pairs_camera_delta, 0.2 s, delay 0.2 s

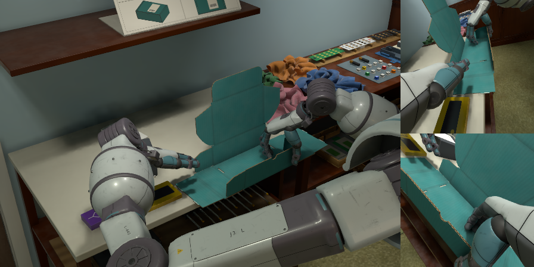R 254 71 1606, 7 87 49, -83 -22 51, 68, tips 21 11 153, 29 95 154, 6 102 154. L -81 163 1428, 19 90 40, -51 44 -74, 35, tips 72 -128 92, 38 -177 120, 6 -190 125. Base. Camera 1732, -2 -85 -52

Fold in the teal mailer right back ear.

R: position x=+2 y=+9 z=+4 rotation rx=-1.0 ry=+0.7 rz=-1.2 grip=-1 thumb thumb_x=+0 thumb_y=+1 thumb_z=+0 index index_x=+0 index_y=+3 index_z=+0 middle middle_x=+0 middle_y=-2 middle_z=+1 | L: position x=-44 y=+0 z=+69 rotation rx=+3.9 ry=+7.3 rz=+5.7 grip=-1 index index_x=+0 index_y=+0 index_z=+0 middle middle_x=+0 middle_y=+0 middle_z=+0 | base forward=+0 left=+0 turn_left=+0.0
